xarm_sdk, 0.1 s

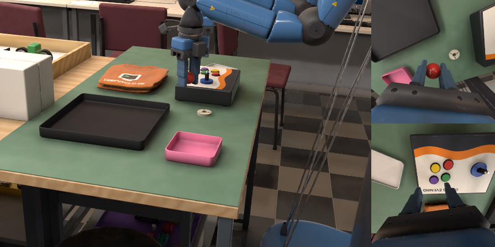R 503 -190 122, 0 1 -100, 0 100 1, 56. L 544 153 123, 0 0 -100, -68 -73 0, 32. Base. Camera 501 1420 528, 3 -92 -39, -100 -5 5
right.set_servo_cartesian([503.5, -190.4, 122.3, 179.5, 0.1, -180.0])
right.set_gripper_position(507)
left.set_servo_cartesian([543.5, 153.5, 123.5, -179.8, -0.1, -43.0])
left.set_gripper_position(294)
base.move(0.0, 0.0, 0.0)

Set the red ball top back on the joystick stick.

right.set_servo_cartesian([509.5, -240.1, 124.0, 179.7, 0.1, -180.0])
right.set_gripper_position(850)
left.set_servo_cartesian([530.0, 105.4, 123.2, -180.1, -0.2, -43.0])
left.set_gripper_position(4)
base.move(0.0, -0.1, 0.0)
